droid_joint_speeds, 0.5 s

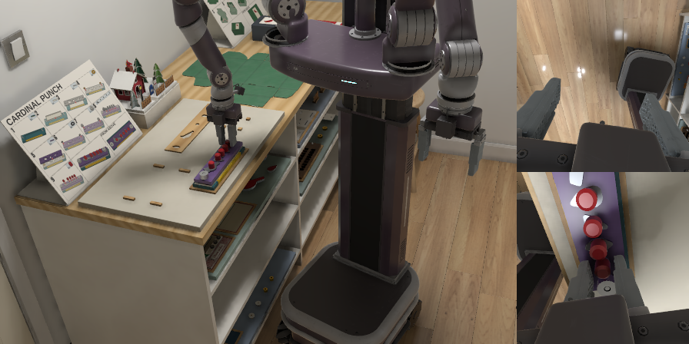R joints 40 40 51 109 -1 -20 -53, 215 -315 78, 0 1 -100, 25 -97 -1, 27. L joints 38 19 18 100 0 43 -38, 364 424 340, 0 0 -100, 0 -100 0, 94. Torso joints 861. Base. Camera 1393 782 1048, -63 -53 -56, -60 80 -7

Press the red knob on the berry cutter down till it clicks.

[0.00, -0.07, -0.01, 0.07, 0.00, 0.02, 0.00, 0.72, 0.00, 0.00, 0.00, 0.00, 0.00, 0.00, 0.00, 0.00, 0.000, 0.000, 0.000, 0.000]
